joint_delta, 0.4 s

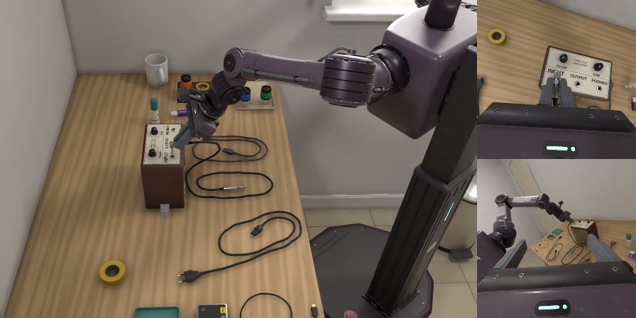R joints 74 43 -54 100 -43 51 -89, 452 28 434, -30 95 -8, 91 26 -32, 110. L joints 37 130 -51 124 -51 -10 -17, 340 601 224, 35 46 -81, 86 -50 9, 11. Torso joints 704. Camera -479 1153 1085, 53 -50 -68, -65 -76 4

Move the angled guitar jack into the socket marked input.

R500500500501500500500500 L497494490500509489499489
